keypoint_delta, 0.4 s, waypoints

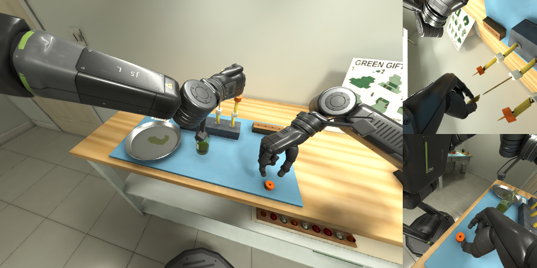R 211 344 198, -1 93 -37, -100 -1 0, 20, tips 15 23 125, 15 71 125, 6 44 74, -10 40 66, -21 39 59. L 73 170 422, -9 8 99, -100 0 -9, 1, tips 15 -34 125, 16 -57 126, 6 -44 72, -10 -40 65, -22 -39 58. Base. Head -8 35. Camera 409, 1 70 72, 100 -2 0

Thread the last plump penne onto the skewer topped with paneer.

R500500500495500500504500500t500499500i500499500m500500500r500500500l500500500 L501521500504503501495503500t500498499i500502499m500500500r500500500l500500500 B500500500
